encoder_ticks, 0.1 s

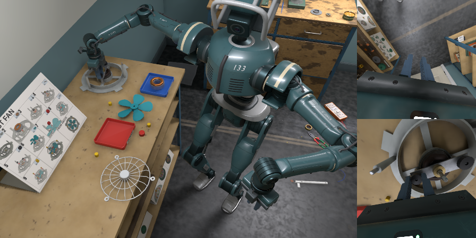R joints 59 97 -74 77 -83 77 39, 308 -658 69, 0 0 -100, -85 -52 0, 25. L joints 85 71 -79 105 -90 97 -158, 429 366 149, 0 0 -100, 20 98 0, 20. Torso joints 415. Base. Camera 903 475 1065, -48 -45 -75, -67 74 -2
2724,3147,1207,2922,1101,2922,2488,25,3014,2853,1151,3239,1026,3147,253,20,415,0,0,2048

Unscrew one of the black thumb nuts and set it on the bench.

2716,3150,1212,2926,1105,2914,2153,0,3014,2853,1151,3239,1026,3147,253,20,415,0,0,2048
